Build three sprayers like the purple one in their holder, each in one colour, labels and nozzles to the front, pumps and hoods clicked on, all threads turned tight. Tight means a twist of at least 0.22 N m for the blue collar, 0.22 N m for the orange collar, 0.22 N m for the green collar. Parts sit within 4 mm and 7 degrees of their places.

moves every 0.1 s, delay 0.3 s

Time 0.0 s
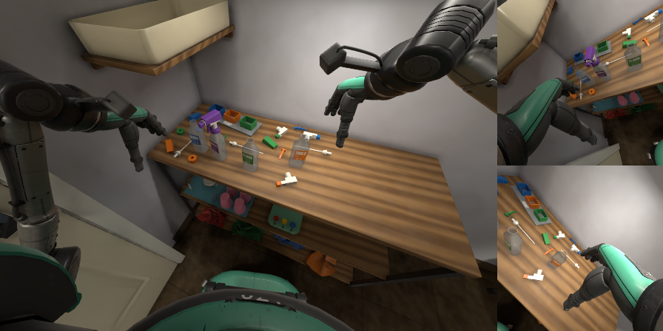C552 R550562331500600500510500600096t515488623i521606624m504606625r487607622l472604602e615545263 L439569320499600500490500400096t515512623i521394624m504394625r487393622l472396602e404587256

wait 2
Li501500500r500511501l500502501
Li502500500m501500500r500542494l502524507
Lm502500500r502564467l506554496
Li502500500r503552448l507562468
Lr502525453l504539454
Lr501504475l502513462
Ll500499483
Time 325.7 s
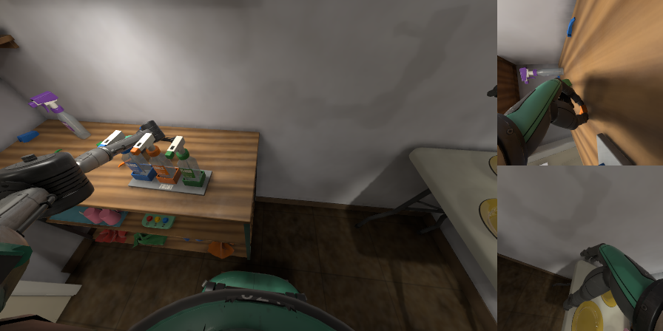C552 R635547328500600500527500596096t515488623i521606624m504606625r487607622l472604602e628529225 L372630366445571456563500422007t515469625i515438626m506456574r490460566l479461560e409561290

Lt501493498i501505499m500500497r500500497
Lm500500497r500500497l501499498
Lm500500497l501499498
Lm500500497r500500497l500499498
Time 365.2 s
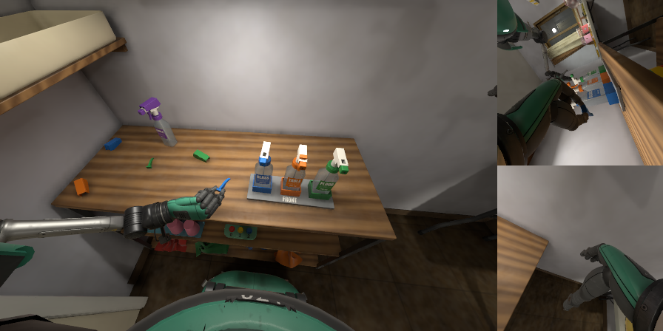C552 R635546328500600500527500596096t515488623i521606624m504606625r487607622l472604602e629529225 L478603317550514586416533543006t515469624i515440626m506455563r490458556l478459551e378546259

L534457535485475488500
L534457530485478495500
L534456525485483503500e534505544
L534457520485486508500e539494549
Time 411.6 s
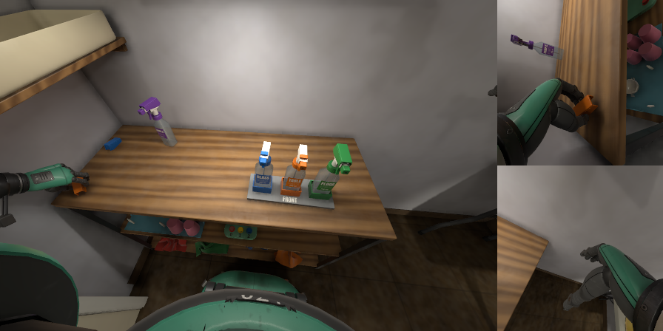C552 R635546328500600500527500596096t515488623i521606624m504606625r487607622l472604602e629529225 L342623330474589538419501442021t515472624i524436626m506436625r490459558l479460552e379561234

L559486500499508477500t501483496i499509498m500508497r500498499e504508494
L564484500499507477500t502482495i499510497m500509497e504508493
L566482500498507477500t502479494i498511497e505509493
L566480501497506478500m500510496e506510494
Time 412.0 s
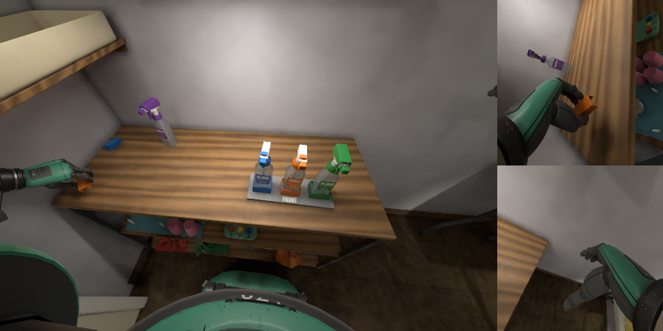C552 R635547328500600500527500596096t515488623i521606624m504606625r487607622l472604602e629529225 L358618330498592539416520449021t515472624i524436626m506436625r490458556l478459551e380563232

L565479502497506480500e506511496
L565478502497506481500t502480494e506510497
L565476503497506482500e505509500
L565475504496506484500e505508502
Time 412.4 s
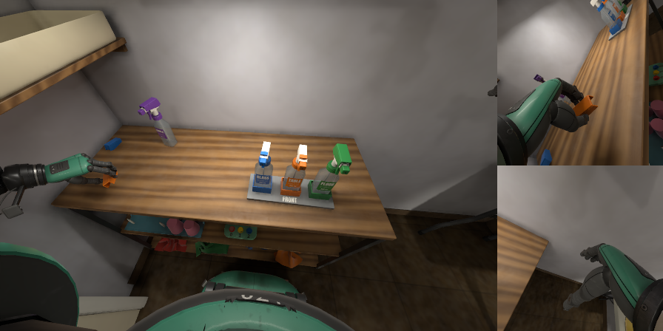C552 R635546328500600500527500596096t515488623i521606624m504606625r487607622l472604602e628529225 L385610330529589534421543456021t515472624i523436626m506436625r490457556l478458550e382566230

L564473504496505486500e504506505
L563471504496505487500e503504507
L563470504496506489500e501502511
L563469505496506491500e500501516
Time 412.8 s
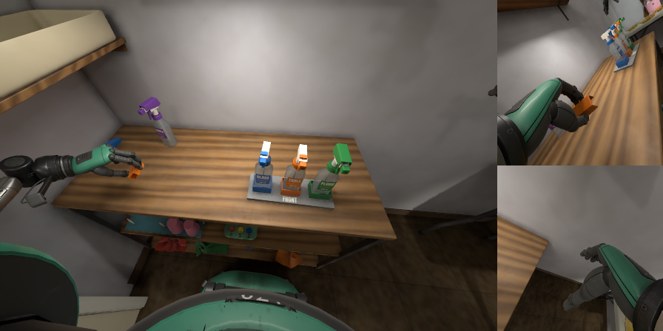C552 R635546328500600500527500596096t515488623i521606624m504606625r487607622l472604602e628529225 L409602331549582528429557459021t515472624i523436626m507436625r490457556l478458550e383569230

L563468505496506494500e498497520
L563467505497506496500e497493525
L563466505498506499500
L563465504498507501500
